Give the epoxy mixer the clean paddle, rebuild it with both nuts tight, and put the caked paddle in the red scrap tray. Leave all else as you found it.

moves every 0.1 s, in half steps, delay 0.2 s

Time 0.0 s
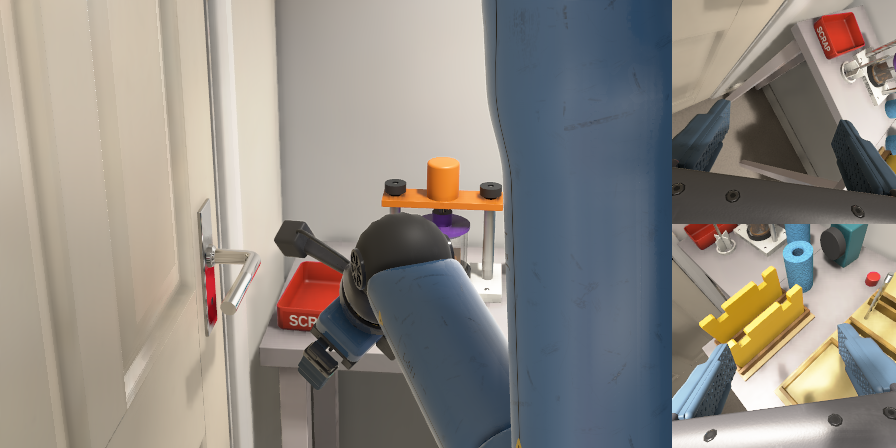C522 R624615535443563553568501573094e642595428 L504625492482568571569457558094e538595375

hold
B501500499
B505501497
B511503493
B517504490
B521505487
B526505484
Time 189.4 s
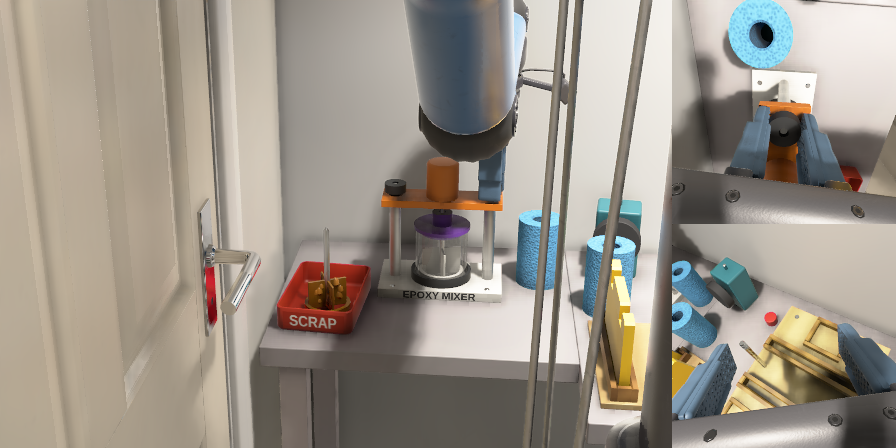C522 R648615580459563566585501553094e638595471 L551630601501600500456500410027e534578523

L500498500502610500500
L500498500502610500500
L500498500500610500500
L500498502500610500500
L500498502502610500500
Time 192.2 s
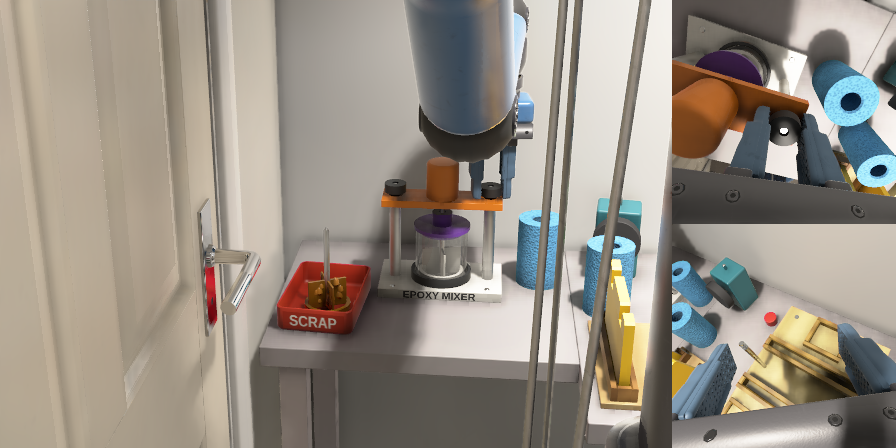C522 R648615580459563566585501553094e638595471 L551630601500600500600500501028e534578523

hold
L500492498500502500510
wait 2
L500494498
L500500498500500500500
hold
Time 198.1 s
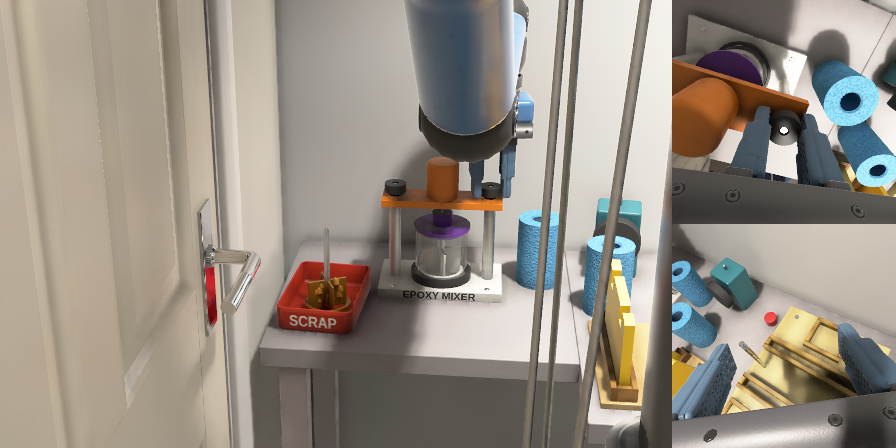C522 R648615580459563566585501553094e638595471 L551630601500600500600500501027e534578523

hold
hold
L500488500
L500466500502500500500
L498450498512498501500
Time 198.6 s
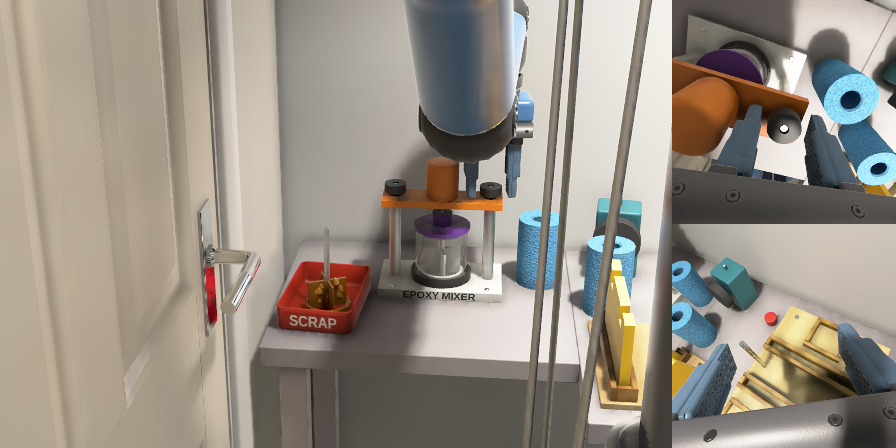C522 R648615580459563566585501553094e638595471 L551629600500600500600500500041e534578523

L495448488522494504500
L492450475532490503500
L489452457538490503500
L483454443541490505500
L481452437542488503500
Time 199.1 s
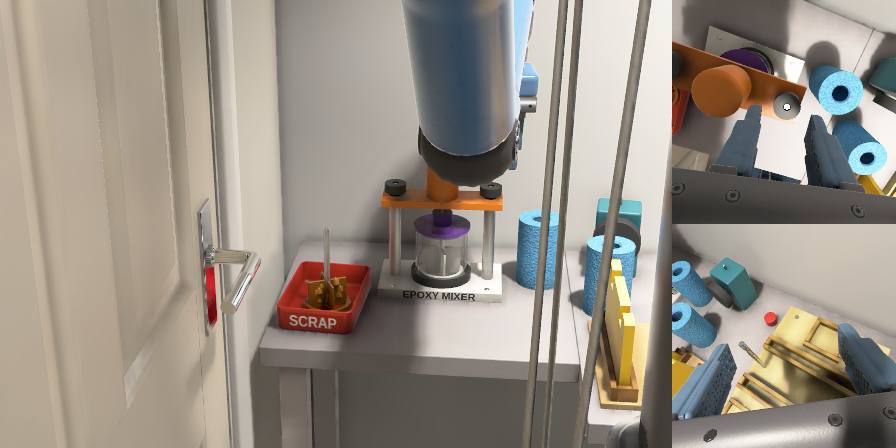C522 R648615580459563566585501553094e638595471 L550616597498598520600501505041e533586509

L484456445538490501500
L489466459530492502500
L492480475518494501500
hold
L498500500
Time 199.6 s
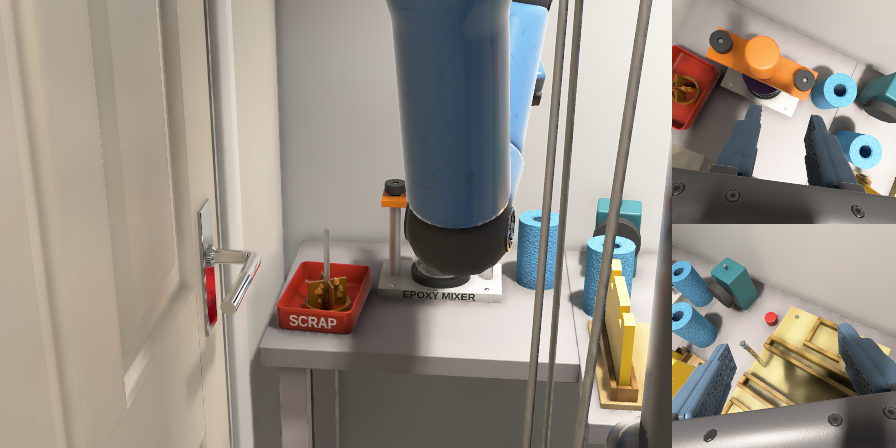C522 R648615580459563566585501553094e638595471 L546605583493586550599500514041e529595487

L500500502500500502500
L500500500
hold
hold
hold
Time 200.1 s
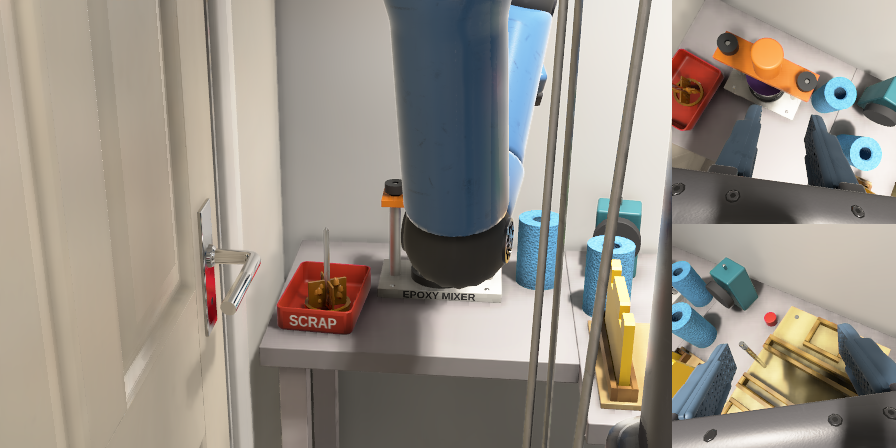C522 R648615580459563566585501553094e638595471 L546605582492585552599500515041e529595486

hold
hold
hold
hold
hold
